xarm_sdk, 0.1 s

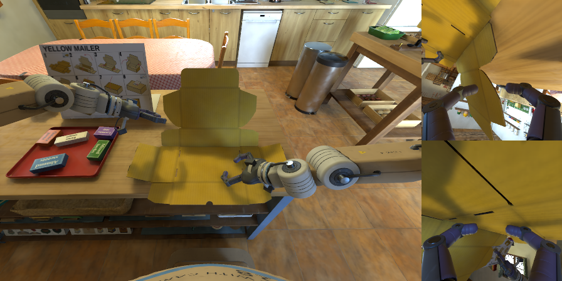R 403 -65 8, 54 55 -64, -76 64 -9, 45, tips 0 -31 130, 0 31 130. L 555 176 97, 32 -75 -58, 74 58 -33, 45, tips 0 31 130, 0 -30 131. Base. Head 0 48. Camera 102 0 483, 67 0 -75, 0 -100 0
right.set_servo_cartesian([403.1, -65.0, 7.8, -172.2, 49.6, -124.2])
right.set_gripper_position(305)
right.move_thumb(0.0, -31.2, 130.2)
right.move_index(0.0, 30.6, 130.3)
left.set_servo_cartesian([554.5, 176.4, 97.1, -150.4, 47.9, 150.8])
left.set_gripper_position(301)
left.move_thumb(0.0, 30.9, 130.0)
left.move_index(0.0, -30.3, 130.7)
base.move(0.0, 0.0, 0.0)
head.move(0.0, 48.1)

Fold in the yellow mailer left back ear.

right.set_servo_cartesian([402.9, -64.4, 1.4, -170.8, 49.1, -122.9])
right.set_gripper_position(352)
right.move_thumb(0.0, -30.6, 129.9)
right.move_index(0.0, 37.4, 134.5)
left.set_servo_cartesian([533.4, 188.2, 74.8, -163.7, 40.7, 131.4])
left.set_gripper_position(299)
left.move_thumb(0.0, 30.9, 129.9)
left.move_index(0.0, -31.1, 130.8)
base.move(0.1, -0.1, 0.0)
